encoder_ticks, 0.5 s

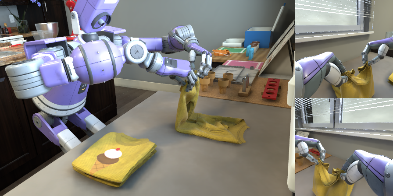R joints 132 54 -86 108 82 -39 52, 597 -66 187, 6 56 -83, 94 26 24, 0, tips 15 43 122, 20 57 125, 4 57 125, -13 53 122. L joints 117 51 -67 109 74 -50 53, 595 58 188, 7 -56 -83, -94 24 -24, 1, tips 15 -40 123, 21 -56 125, 4 -57 125, -13 -53 122. Torso joints 251. Base. Camera 885 -795 442, -48 80 -36, 86 50 -5
3549,2663,1070,3274,2985,1605,2634,0,15,43,122,20,57,125,4,57,125,-13,53,122,3381,2629,1291,3292,2890,1483,2653,1,15,-40,123,21,-56,125,4,-57,125,-13,-53,122,251,0,0,2048

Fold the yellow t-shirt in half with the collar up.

3545,2644,1071,3235,3003,1599,2614,0,17,56,117,20,46,121,5,53,123,-13,52,122,3380,2613,1290,3253,2903,1483,2635,0,16,-45,121,21,-53,124,4,-55,124,-13,-53,122,251,0,0,2048
